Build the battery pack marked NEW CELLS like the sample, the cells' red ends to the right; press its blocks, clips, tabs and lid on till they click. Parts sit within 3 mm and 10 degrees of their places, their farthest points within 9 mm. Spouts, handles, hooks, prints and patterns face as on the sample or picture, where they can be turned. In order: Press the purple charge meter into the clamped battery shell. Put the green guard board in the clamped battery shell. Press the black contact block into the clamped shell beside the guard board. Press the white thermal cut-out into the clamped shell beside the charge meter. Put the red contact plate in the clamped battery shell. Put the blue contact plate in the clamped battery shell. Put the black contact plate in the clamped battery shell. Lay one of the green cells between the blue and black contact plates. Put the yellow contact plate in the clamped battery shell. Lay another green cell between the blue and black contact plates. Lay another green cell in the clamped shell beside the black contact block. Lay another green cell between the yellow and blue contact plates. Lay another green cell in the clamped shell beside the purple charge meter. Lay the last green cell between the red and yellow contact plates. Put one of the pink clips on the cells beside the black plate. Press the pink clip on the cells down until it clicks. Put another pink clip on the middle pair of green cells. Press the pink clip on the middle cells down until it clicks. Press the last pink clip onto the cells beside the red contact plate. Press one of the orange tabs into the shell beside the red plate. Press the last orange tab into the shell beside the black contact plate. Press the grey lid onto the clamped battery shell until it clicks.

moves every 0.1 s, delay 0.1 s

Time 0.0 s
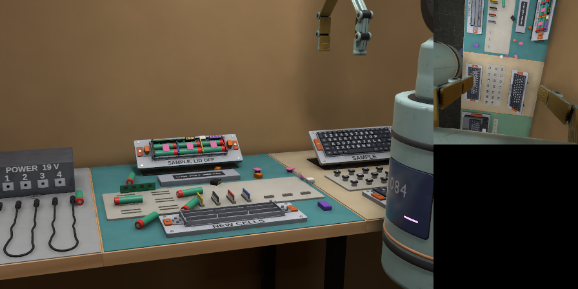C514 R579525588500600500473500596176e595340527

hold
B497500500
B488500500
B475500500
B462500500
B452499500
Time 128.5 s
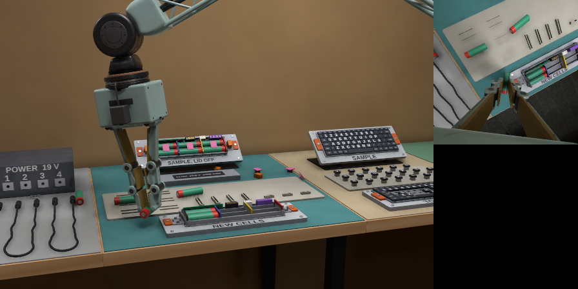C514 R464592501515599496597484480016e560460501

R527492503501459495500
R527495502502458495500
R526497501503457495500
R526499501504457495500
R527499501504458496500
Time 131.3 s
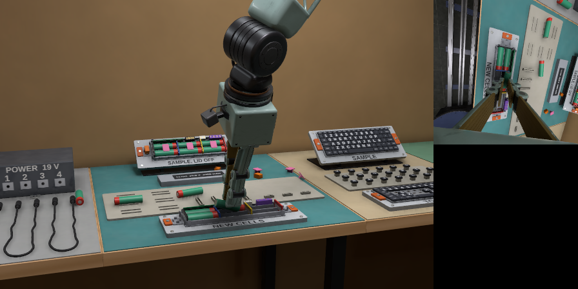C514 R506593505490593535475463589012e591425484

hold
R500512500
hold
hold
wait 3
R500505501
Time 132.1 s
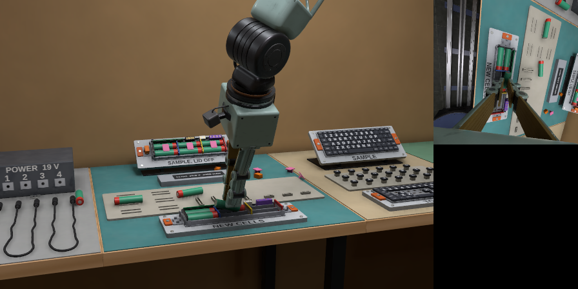C514 R506593505489593536475462589012e591424484

R500497503498500498500
R500488516496500498500
R499481531494499498500
R498485545490500497500
R497492550487500496500
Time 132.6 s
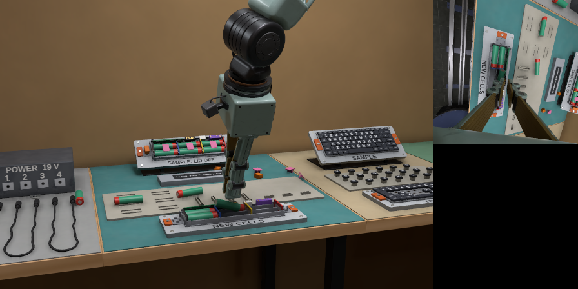C514 R506588514491595530473468591009e594421495

R498499535491500497500
R500499513
R500500494502500501500
hold
hold
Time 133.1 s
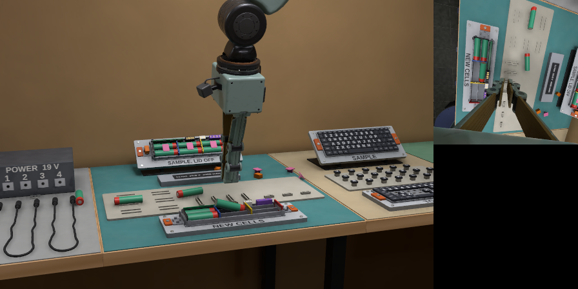C514 R505587524494598520473479594009e594421502

hold
hold
R500500500500500500517
hold
hold
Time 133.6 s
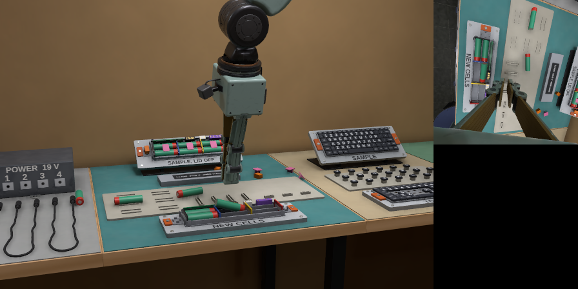C514 R505587524494598521473478594009e594421502

hold
hold
hold
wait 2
R500493500
R500487502
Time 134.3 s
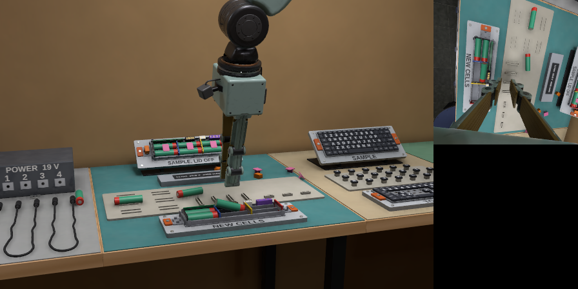C514 R505586524494598521473478594026e595421502

R500483517497500499500
R499487535494500497500
R498498550489500496500
R497510551487500497500
R498523540489500497500
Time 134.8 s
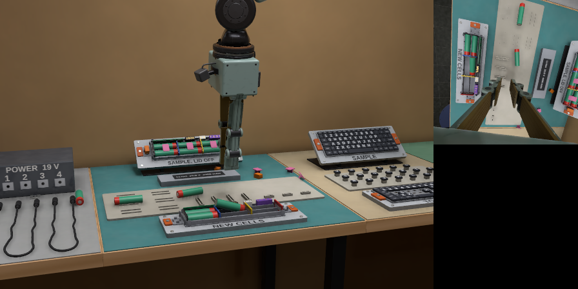C514 R505583542498600508472492596026e595422517

R499529522492500498500
R499525509496500499500
R500516504
hold
hold
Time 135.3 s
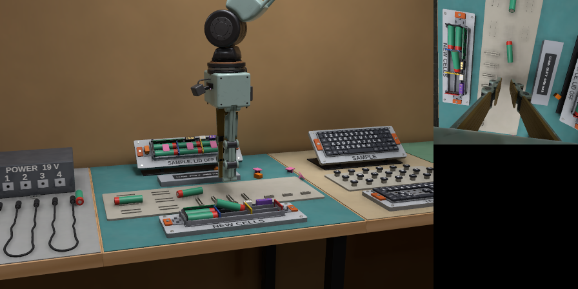C514 R504593548501600500472501596026e588429526

hold
R500500500
R500501500
hold
hold
hold
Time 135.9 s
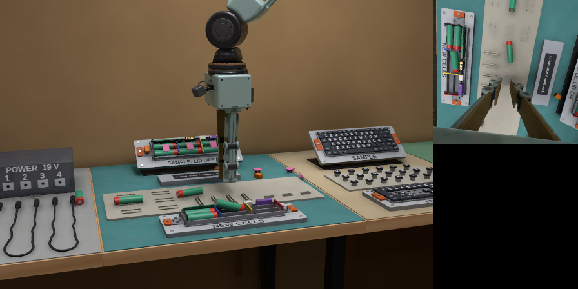C514 R504593548500600500472500596026e589429526

R500493498502501500500
R500486494505502501500
R501480480510504503500
R501481467515505504500
R501486460515505507500
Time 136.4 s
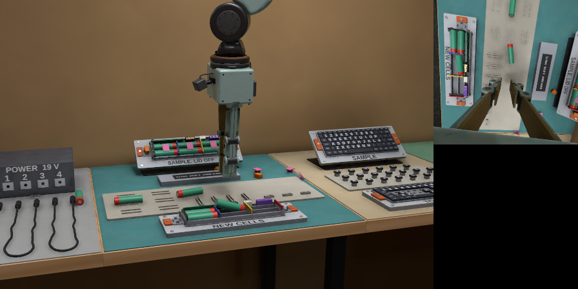C514 R505586540497599513477487597026e593423515

R501493462513503509500
R503498464510502510500
R502499463507501511500
R502500465503500512500
R502501466500499512500
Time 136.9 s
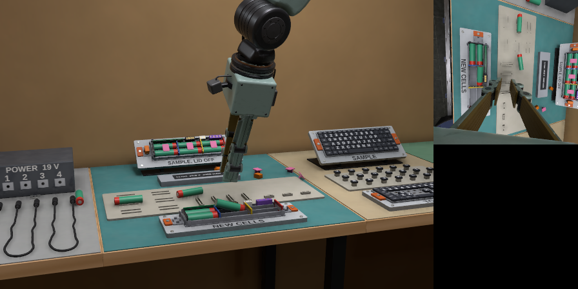C514 R505584521479593529486467593026e601416497

R503502465498498512500
R502507464496497510500
R502510468495497507500
R501511480495498503500
R501510492
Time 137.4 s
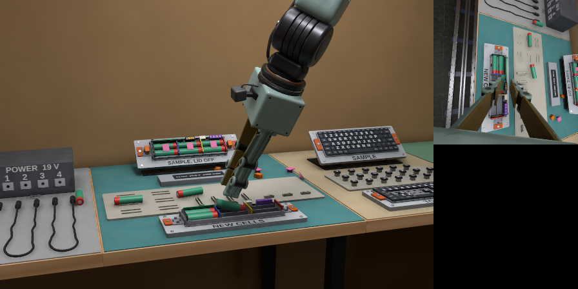C514 R507588504463590524487469594026e604414489

R500507499498500500500
hold
hold
hold
hold
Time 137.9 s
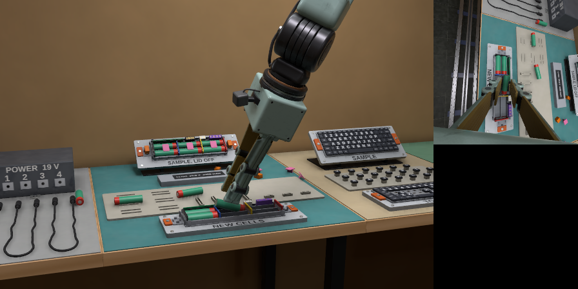C514 R507589504463590523487471595026e603415490

hold
hold
R498505501
R496511503500501500500
R495513504
R496511503
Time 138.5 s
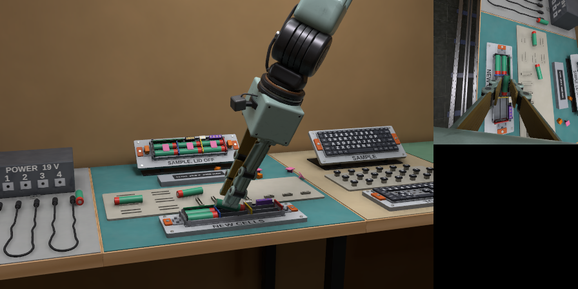C514 R505593505464590523488471595026e599417490

R497505502
hold
R500499500
hold
R500501500500500500483
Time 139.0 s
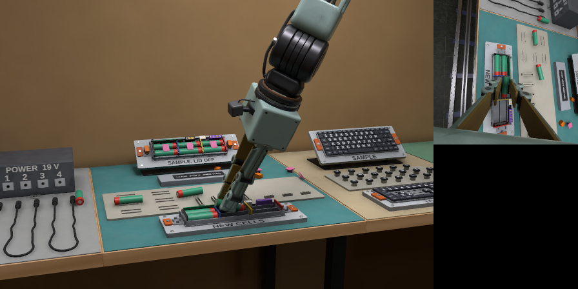C514 R505594505463590523488471595026e598418490

hold
R500500500
hold
hold
hold
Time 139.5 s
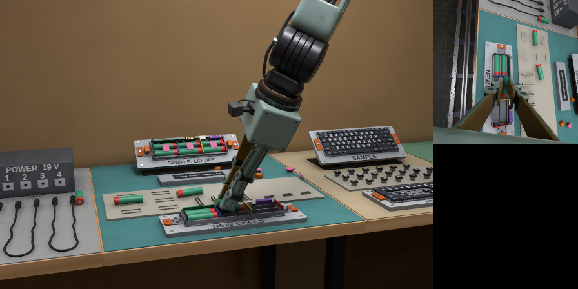C514 R505595505463590523488471595017e598418490

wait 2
R500498500501500497500
R499497500503499494500
R499497499504499491500
R499497499505499489500
R499496498505498488500
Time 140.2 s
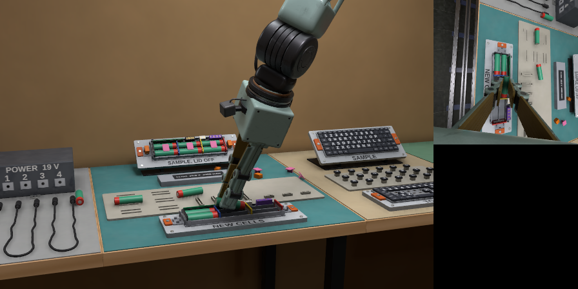C514 R504593506474593527483468593017e596420489

R499496498505498488500
R499497498505499489500
R499498499505499491500
R499498499504499494500
hold
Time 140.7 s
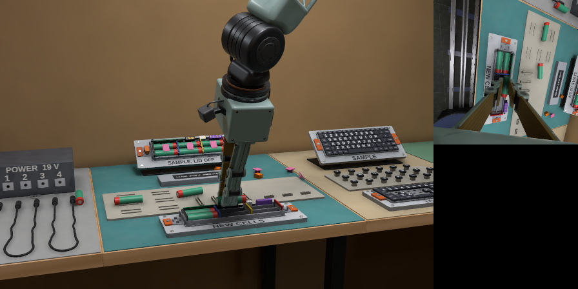C514 R504591505490594534474465590017e591425485

hold
hold
hold
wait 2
R500501500
R500503500
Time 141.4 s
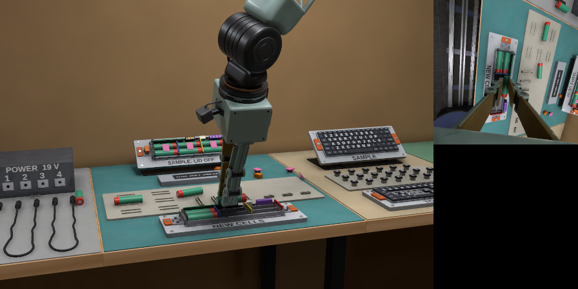C514 R504591504490593534474464590017e591425485

R500506500
R500508500
R500509500
R500509500
hold
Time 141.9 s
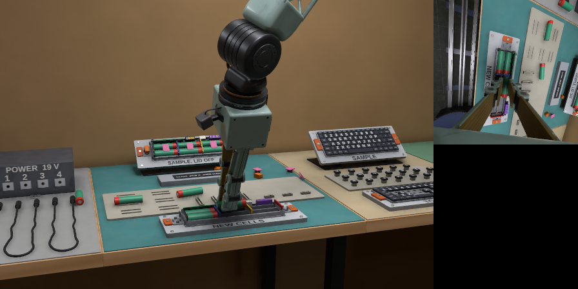C514 R504595505490593535474464590017e588427484

hold
hold
R500500500
R500500500500500500510
R500500500500500500504
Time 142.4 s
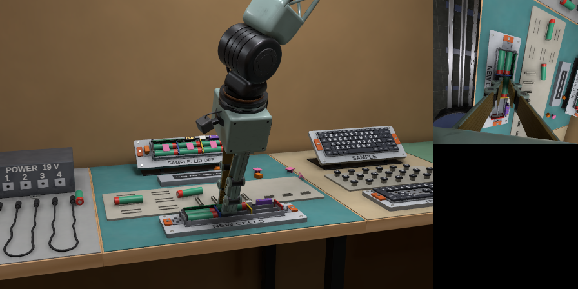C514 R504596505490593535474464590017e588427484

hold
hold
hold
hold
hold
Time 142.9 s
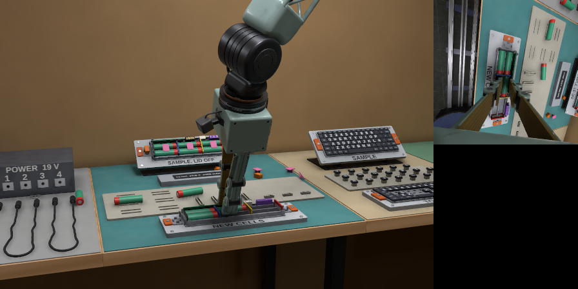C514 R504596505490593535474464590021e588427484

hold
hold
hold
hold
hold
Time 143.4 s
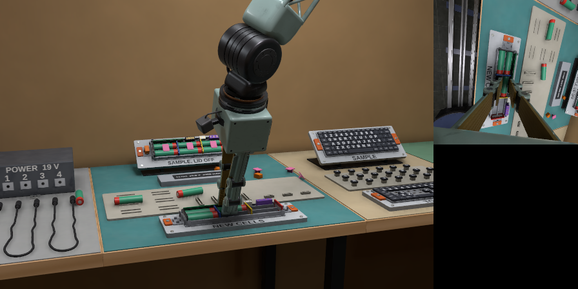C514 R504596505490593535474464590021e588427484

hold
hold
hold
hold
R500494500
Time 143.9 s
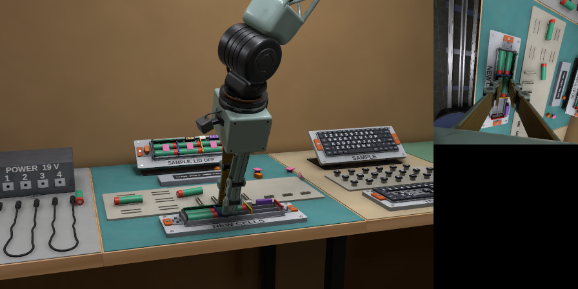C514 R504596505490593535474464590021e588427484

R499488502499502500500
R495484507498513500500
R490487514497526499500
R486491518496536499500
R485494521495540500500
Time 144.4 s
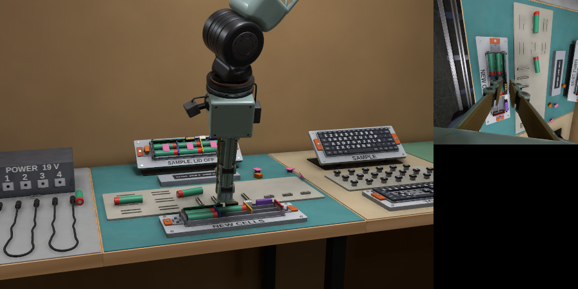C514 R500589510504595531512469594021e586429489

R486497520495542501500
R487499520495543502500
R488500519496543503500
R490500519496542504500
R490500518496542505500
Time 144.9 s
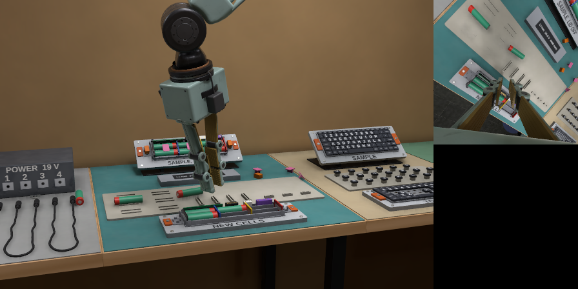C514 R494588519517597516572477566021e576438502

R491500518497542505500
R491500517498542505500
R492500517499541506500
R491500517500541506500
R491500517500542506500
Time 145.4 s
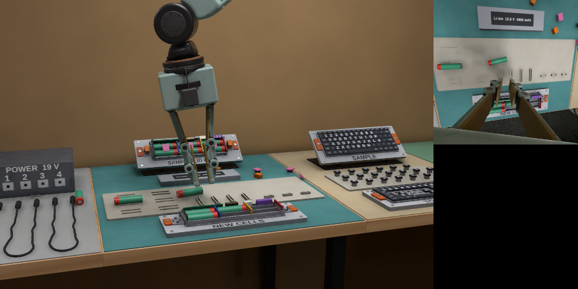C514 R489588528514599500599486496021e575440514

R491501517501542506500
R491501518502541506500
R490502517503540505500
R490504517503539505500
R491506516504534504500
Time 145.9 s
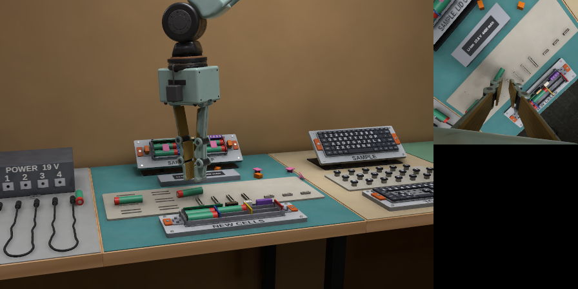C514 R483590538502600498564497424021e577439521

R492507513503526503500
R495509508502516502500
R498508504502508501500
R499505501
hold
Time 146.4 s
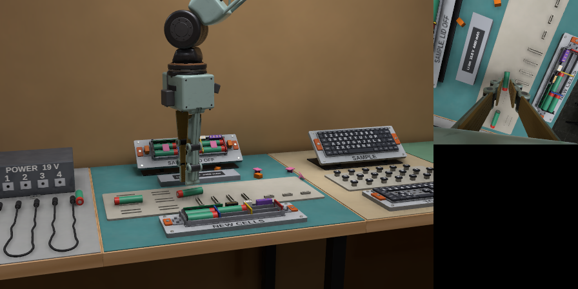C514 R481593541500600500547500411021e576441522

hold
hold
hold
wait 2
R500506499500500500505
R500512499
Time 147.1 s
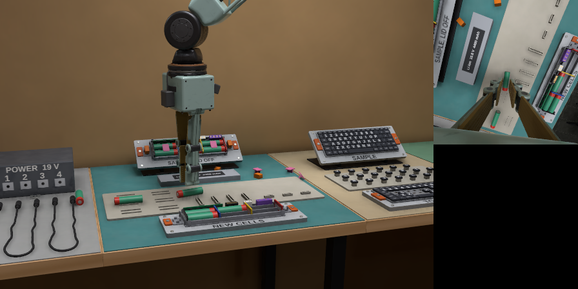C514 R481593541500600500547500412021e576441522

R500515500
R500513500
R500508500
hold
hold
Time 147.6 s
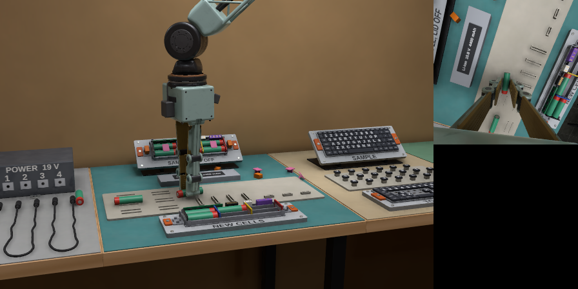C514 R481599541500600500547500412026e574444522

R500499500
hold
hold
R500500500500500500484
hold
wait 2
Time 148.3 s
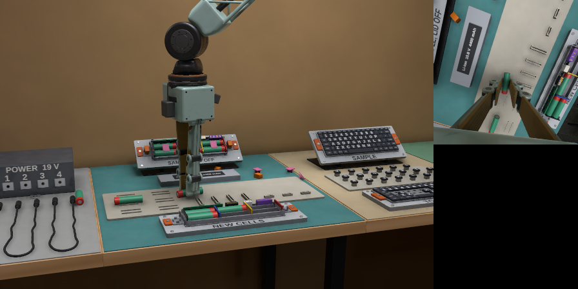C514 R481599541500600500547500412017e574444522

hold
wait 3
R500494500
R501488499499496500500
R503481495499485499500
R506480490498474498500
